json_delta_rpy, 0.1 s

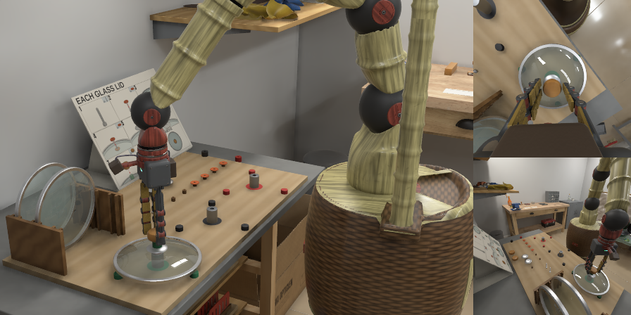R 494 255 105, 0 0 -100, -66 76 0, 49. Base. Camera -52 1391 772, 28 -89 -37, -95 -30 1

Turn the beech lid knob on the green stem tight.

{"arm": {"rotation": {"roll": 0.0, "pitch": 0.0, "yaw": 5.7}}}
